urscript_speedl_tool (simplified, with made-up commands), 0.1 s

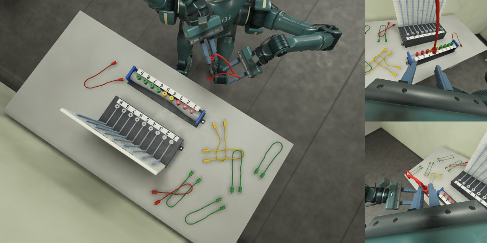R 94 718 309, 34 62 -71, -90 1 -43, 13. L 185 880 307, -73 62 -30, -38 0 92, 45. Base. Camera 1187, 0 99 13, 100 0 0

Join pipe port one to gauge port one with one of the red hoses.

right: speedl(in_tool([-0.009, -0.007, 0.012, -0.08, 0.01, 0.06]), a=5)
right: rq_move(254)
left: speedl(in_tool([0.000, 0.000, 0.000, 0.00, 0.00, 0.00]), a=5)
left: rq_move(150)
set_base([0.000, 0.000, 0.00])
